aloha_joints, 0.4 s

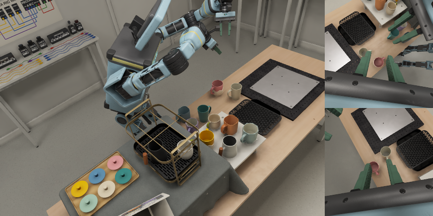R joints 141 5 -97 89 -90 66 57, 519 109 419, 49 29 -82, 52 -85 1, 34. L joints 115 37 -54 72 -71 103 -43, 559 203 475, 1 -58 -82, -100 -2 -1, 36. Torso joints 446. Base. Camera 576 -1179 1237, -25 67 -69, 97 20 -16
[2.011, 0.645, -0.945, 1.261, -1.238, 1.800, -0.759, 0.32, 2.466, 0.089, -1.698, 1.556, -1.564, 1.146, 0.991, 0.31, 0.446, 0.000, 0.000, 0.000]

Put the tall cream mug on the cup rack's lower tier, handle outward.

[2.120, 0.661, -1.018, 1.158, -1.176, 1.848, -0.817, 0.32, 2.278, 0.058, -1.850, 1.544, -1.776, 0.979, 1.063, 0.31, 0.446, 0.000, 0.000, 0.000]
